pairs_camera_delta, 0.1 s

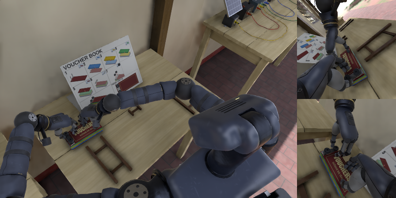R -278 124 992, -15 68 72, -94 -32 11, 36, tips 13 20 123, 21 71 125, 4 72 124, -12 75 122, -27 77 109. L -358 154 945, -6 60 80, -75 50 -43, 30, tips 16 -24 125, 24 -68 125, 6 -68 125, -10 -40 66, -22 -39 60. Base. Camera 928, 10 -63 -77

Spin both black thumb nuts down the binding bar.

R: position x=-3 y=+14 z=+20 rotation rx=-0.1 ry=+0.1 rz=+0.2 grip=-2 thumb thumb_x=+2 thumb_y=+3 thumb_z=+1 index index_x=+0 index_y=+1 index_z=+0 middle middle_x=+0 middle_y=+1 middle_z=+1 ring ring_x=+0 ring_y=+0 ring_z=+0 little little_x=+0 little_y=+0 little_z=+0 | L: position x=-30 y=-17 z=+14 rotation rx=-0.1 ry=+0.0 rz=+0.0 grip=-2 thumb thumb_x=-1 thumb_y=-1 thumb_z=+0 index index_x=+0 index_y=+0 index_z=+0 middle middle_x=+0 middle_y=+0 middle_z=+0 ring ring_x=+0 ring_y=+0 ring_z=+0 little little_x=+0 little_y=+0 little_z=+0 | base forward=+0 left=+0 turn_left=+0.0
